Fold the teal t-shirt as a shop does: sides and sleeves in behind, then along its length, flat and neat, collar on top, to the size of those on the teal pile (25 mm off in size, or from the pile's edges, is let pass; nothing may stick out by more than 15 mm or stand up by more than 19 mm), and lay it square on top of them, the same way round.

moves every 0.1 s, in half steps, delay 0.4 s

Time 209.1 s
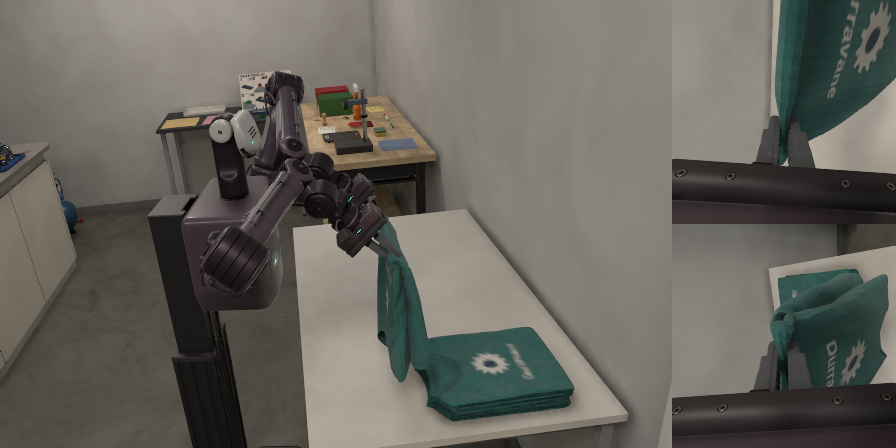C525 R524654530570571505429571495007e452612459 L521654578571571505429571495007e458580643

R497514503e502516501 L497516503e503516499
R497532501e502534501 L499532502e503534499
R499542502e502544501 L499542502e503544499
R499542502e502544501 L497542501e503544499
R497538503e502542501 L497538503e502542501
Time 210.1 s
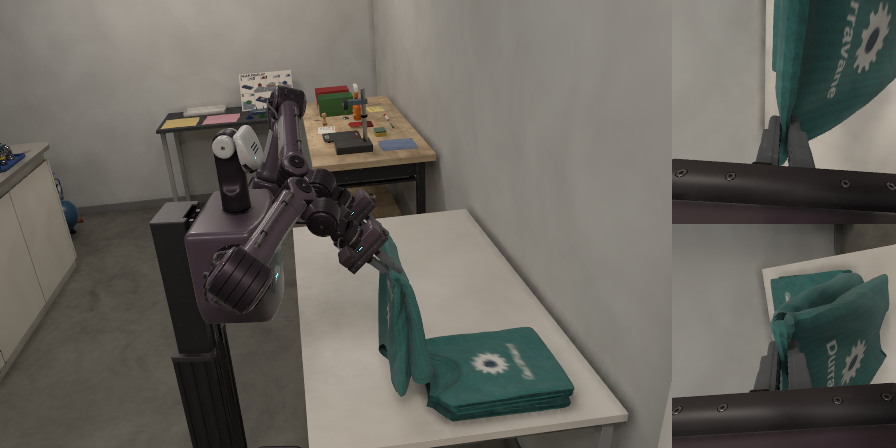C525 R524666530570571505429571495007e452623458 L521666578570571506429571495007e458591643

hold
hold
R499502497 L498502499
R500506494500498500500 L498506495500498500500
R500508489 L497510490
R501510487499498502500 L497512486499498502500
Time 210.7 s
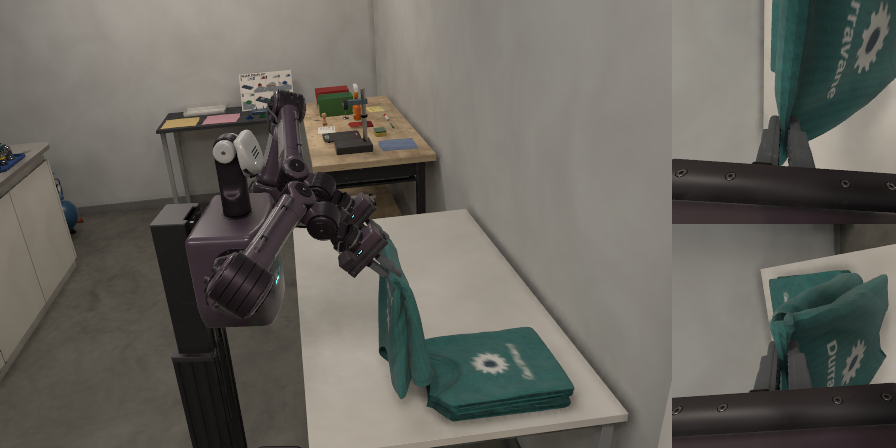C525 R524667530570571505429571495007e452624459 L521667578571571505429571495007e458592643

R503512488499496502500 L497512486499496502500
R504512489 L500512489
R503514488500498500500 L499514491500498500500
R503514493500498500500 L500514494499498502500
R503516497499498502500 L501516496
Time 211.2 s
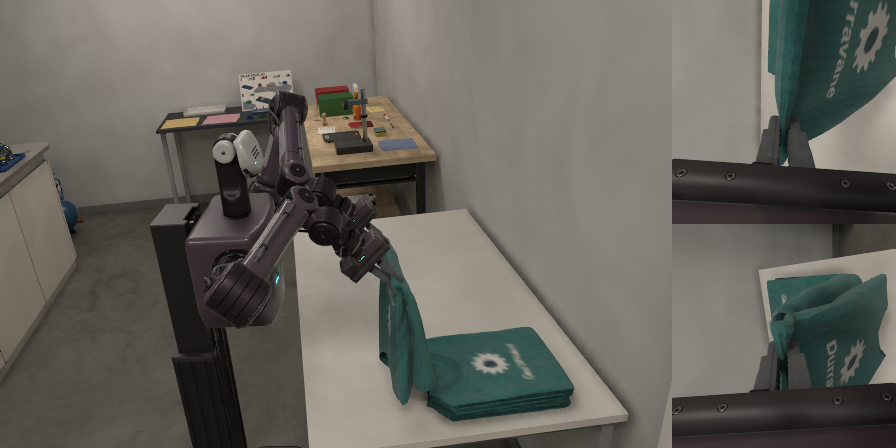C525 R525670527570571506429570493007e451628456 L521670575570571507429570493007e460592639

R504516500 L503518499499500502500
R506518502 L503520503
R506518502501500503500 L505518504
R506518502 L507518503499500502500
R507516503 L509518504
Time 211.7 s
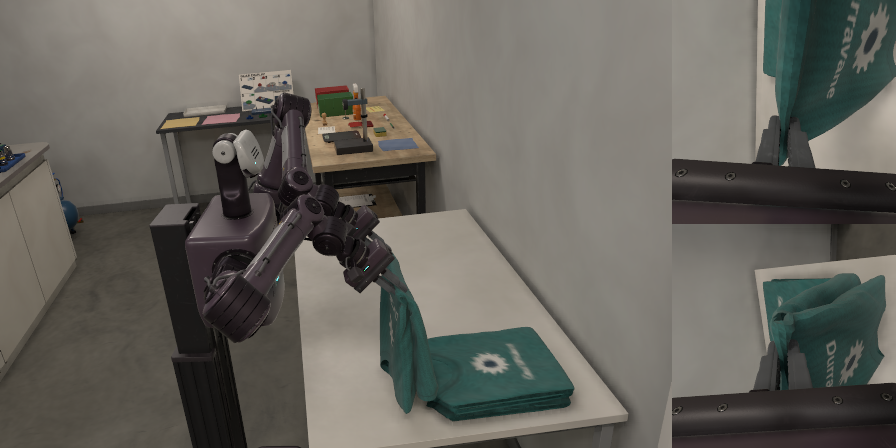C525 R527674524569572508428569491007e450633454 L521674572569572508428569492007e462593634

R509516504 L511516504
R511514504499502502500 L511514504
R511512504 L511514504501500503500
R511512504 L511512504
R511510504 L509510504
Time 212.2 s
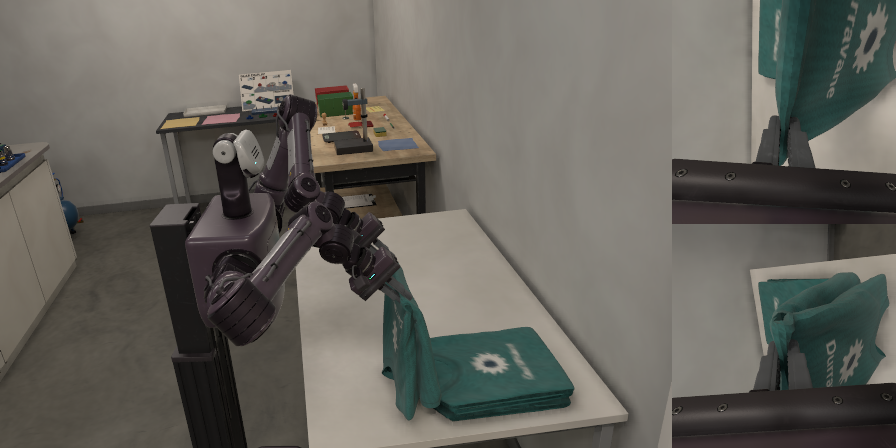C525 R530680525568573508427568492007e452634453 L524680573568573508427568491007e466595633

R509508504 L507510503
R506508502 L505508504
R504506501499500502500 L505506504
hold
R499498504500500500500
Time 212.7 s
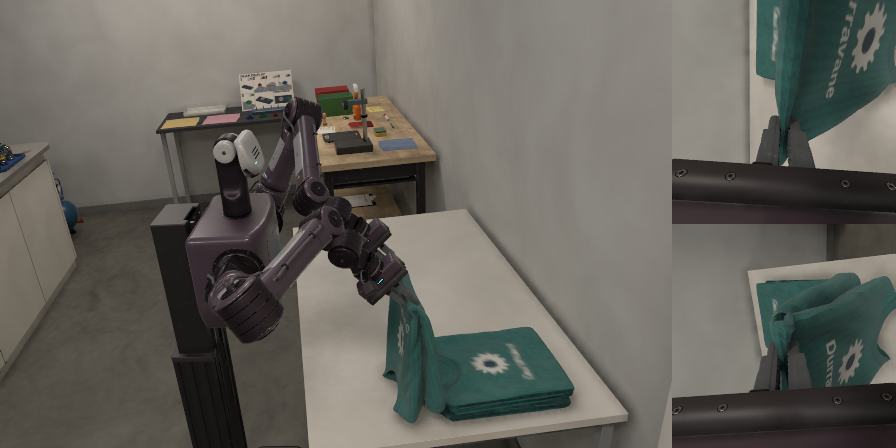C525 R534683525567574508427567492007e455634454 L528683573567574508426567492007e469596632

R497498503
Re496496500
hold
hold
hold
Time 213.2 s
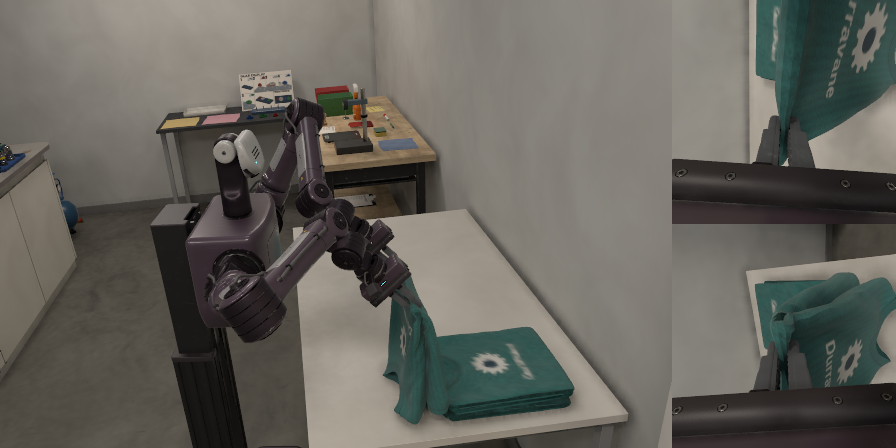C525 R535685525566574508426567492007e456634455 L529685573567574508426567492007e470597631

hold
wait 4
B506501500
B517503500
B528506500
L509504504499500502500 B535508500
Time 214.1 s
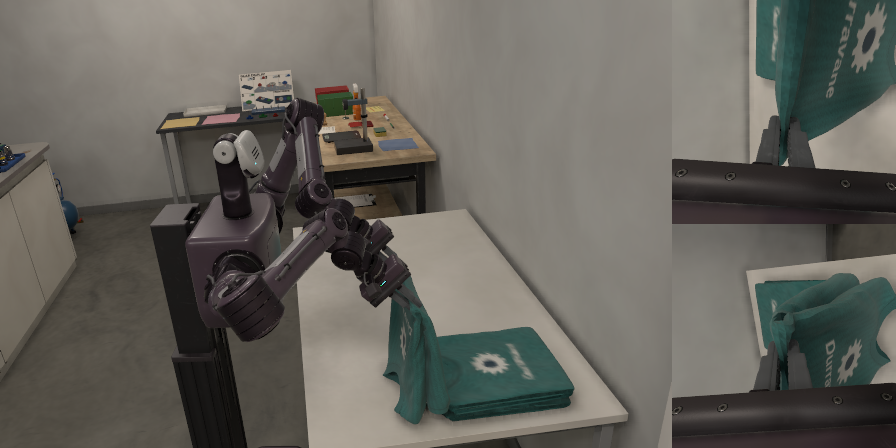C525 R535685525566574508426567492007e456634455 L529685573567574508426567492007e470597631

B537508500
B532506500
B520504500
hold
hold
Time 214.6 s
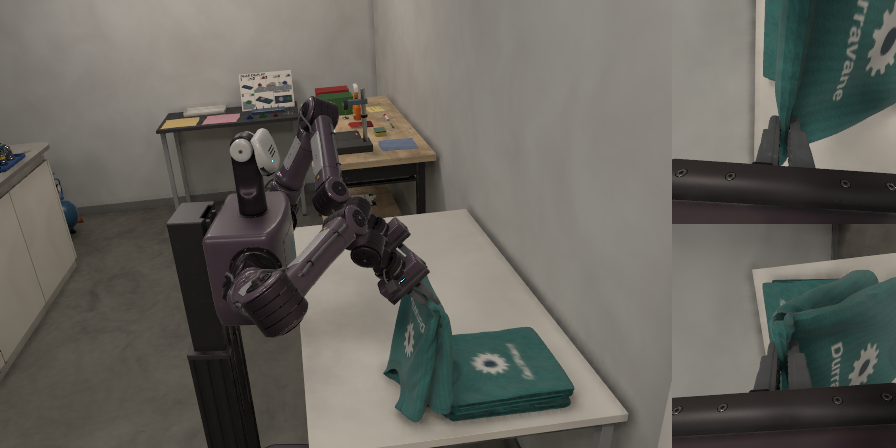C525 R548685528566574508426567492007e467634457 L542685575566574508426567491007e481597633

hold
hold
hold
hold
hold
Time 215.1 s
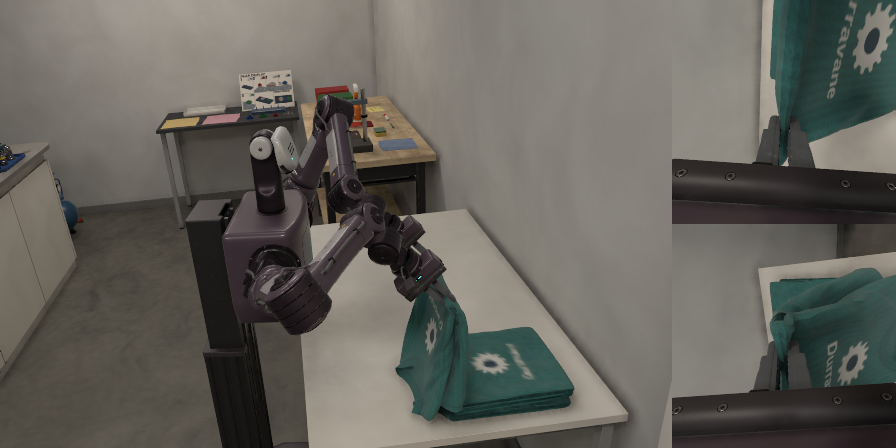C525 R553684528567574508426567492007e475634458 L548684576567574508427567492007e490597635

hold
hold
hold
hold
hold
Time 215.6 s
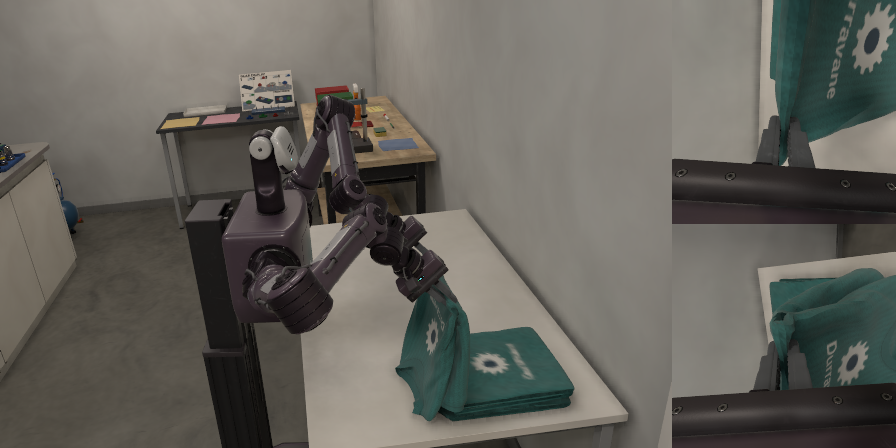C525 R555685529566575508426567492007e476634458 L549685577566574508426567491007e490597635

hold
hold
hold
hold
hold
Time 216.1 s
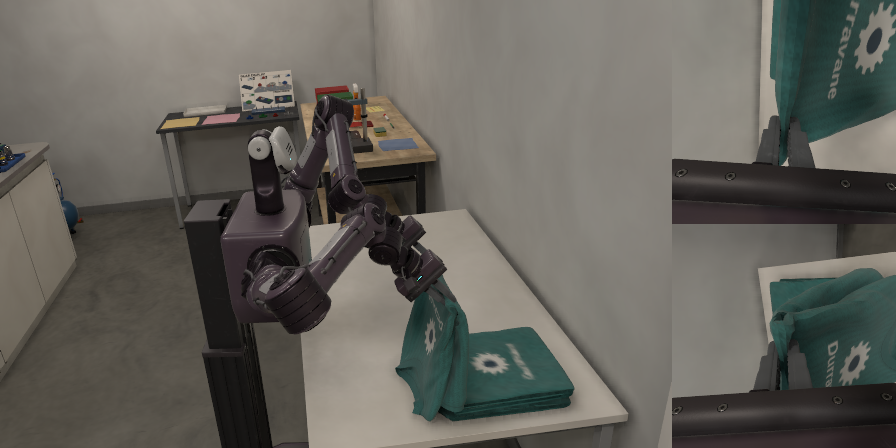C525 R555685529566574508426567492007e476634458 L549685576566574508426567491007e490597635

hold
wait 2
R504506501 L504506501
R512512503 L512512503
R518516503499500502500 L518518503499500502500
R518518503 L520520504
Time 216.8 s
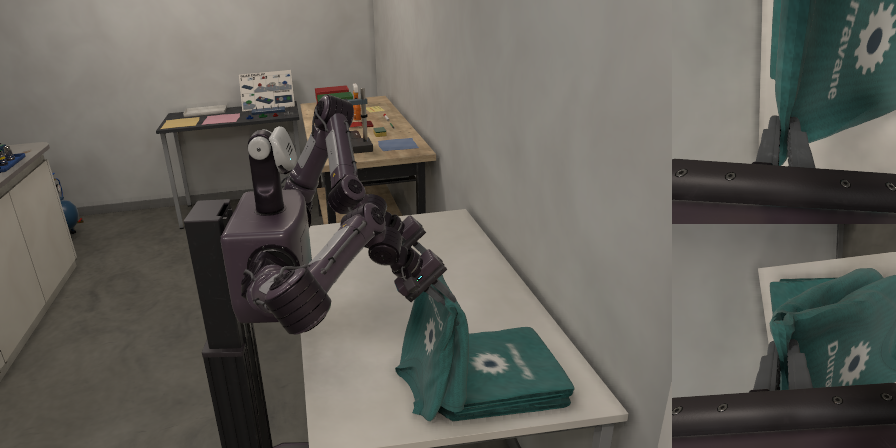C525 R555685529566574508426567492007e476634458 L549685576567574508426567491007e490597635

R521520502499500502500 L520522504499500502500
R521522502 L519522501
R519522501499500502500 L519522501499500502500
R520522499 L520522504
R523520503502500501500 L523522503501502503500
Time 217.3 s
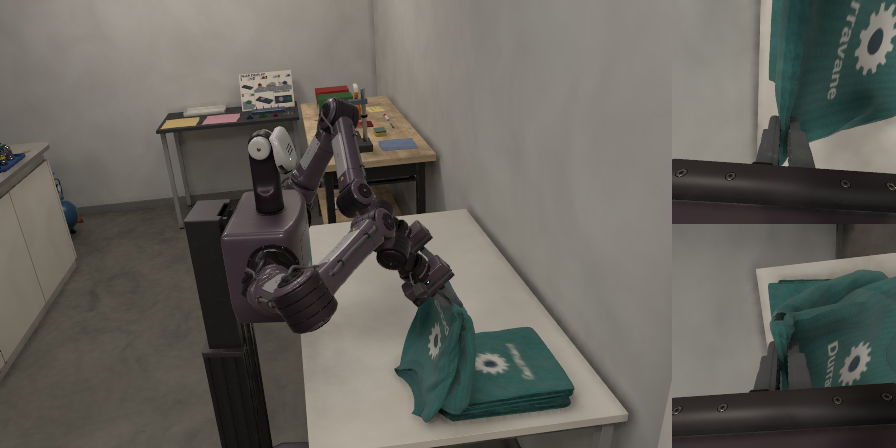C525 R559689529566575507425566491007e478634459 L554689577566575508425566491007e493599634

R523522503501500503500 L523522503
R522522504 L520522504499500502500
R520522504 L521522506
R520520504500500500500 L521522506
R522520504499500502500e520496514 L521522506499500502500
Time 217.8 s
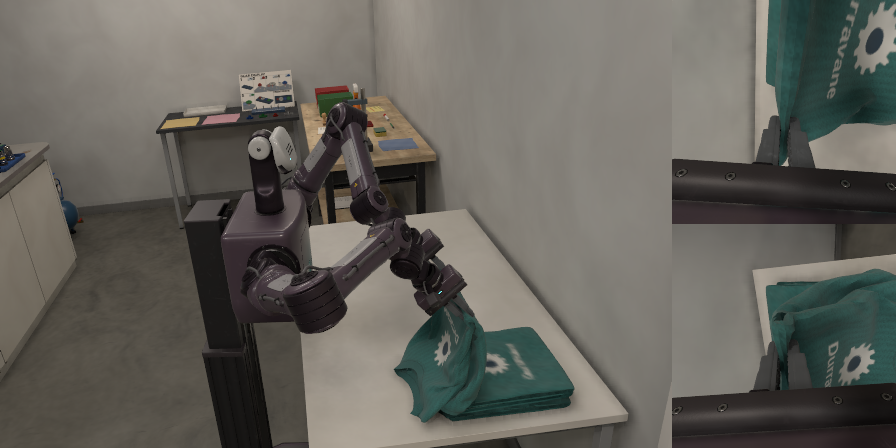C525 R566696529564576508424565491007e483636461 L560696576564576508424565492007e499602632

R521522506 L520524504
R522522504 L522522504
R520522504 L522522504
R520522504499500502500 L522522504499500502500
R522522504 L519524506
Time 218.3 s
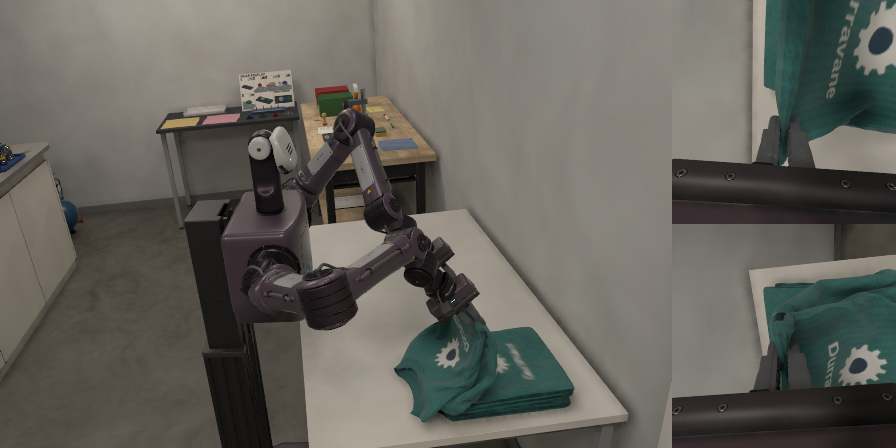C525 R572703529563578507423563491007e488636463 L567703577563577507423563491007e504606631

R521522506 L521522506e514514491
R522520504 L521522506e514516491
R522520504499500502500 L522520504499500502500e523526501
R522520504 L522522504e530536510
R521522506 L524522505e529534509
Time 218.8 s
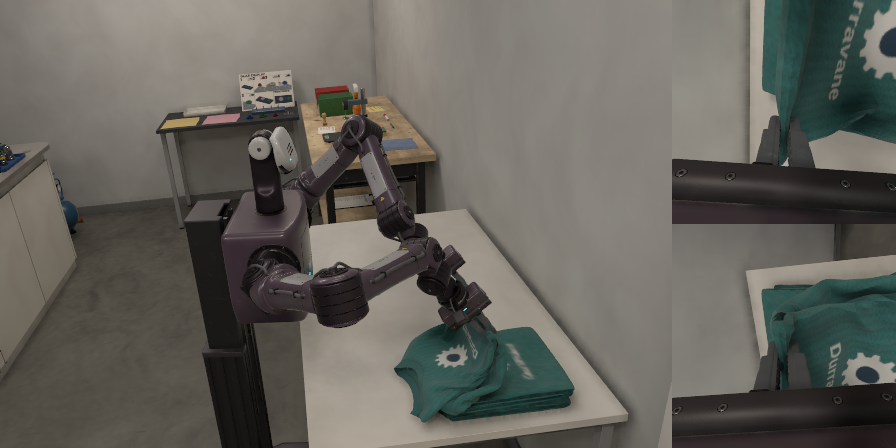C525 R579709530562578507422562491007e493638466 L573709578562578507422562491007e508611630

R522522504501500503500 L523522507501502503500e527534507
R522522504 L521520506e527536508
R522520504 L522520504e523534507
R522520504 L522522504e523536507
R522520504500502500500 L522522504499500502500e525538508
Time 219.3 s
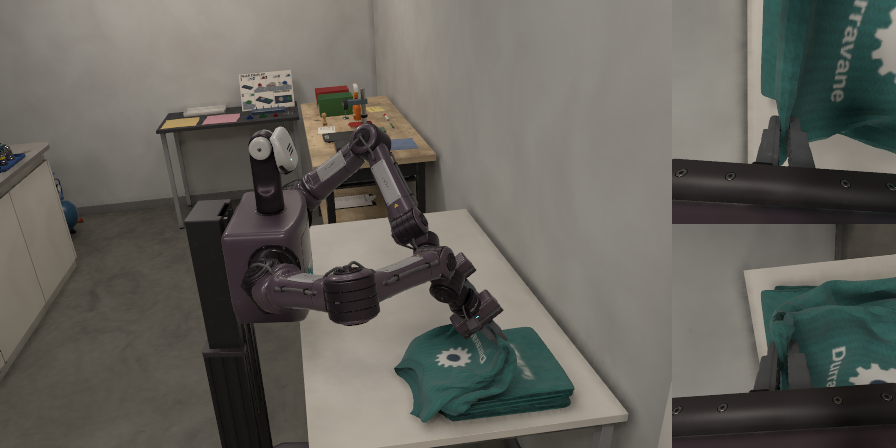C525 R586716531561579507421561490007e498639470 L580716579561579507422561491007e514617630

R522522504499502502500 L521522506e521534506
R522520504499500502500 L521520506e517534505
R520518504 L521520506e519538507
R518516503 L519516506499500502500e516532504
R516514504 L514514503
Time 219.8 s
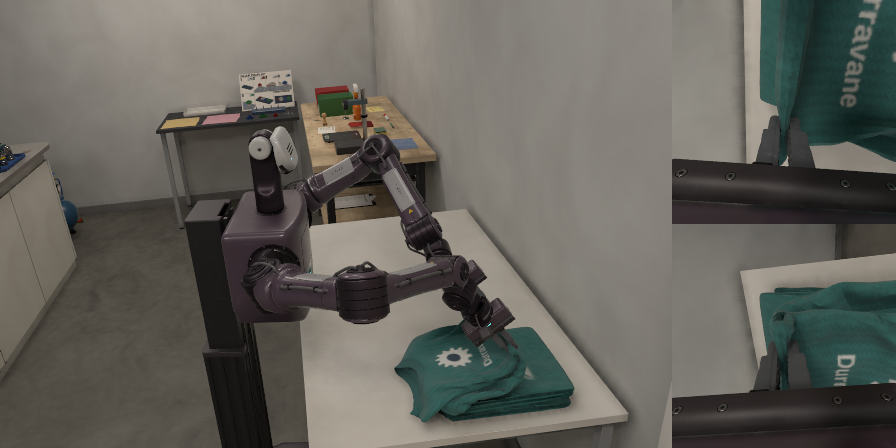C525 R593722531560580507420560491007e503642473 L587722579559580507420560491007e520626633

R509512504499500502500 L510512502
R508506501 L507510503
R504502501 L503504503
R499500502
hold
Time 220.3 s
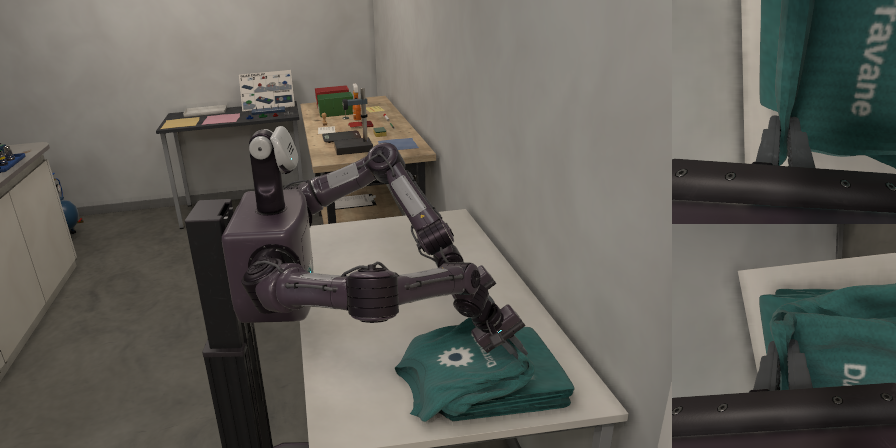C525 R598728532559581507420559491007e508644477 L593728580558581507420559491007e524633634

hold
L499498502
hold
hold
hold
R503502503 L503502503
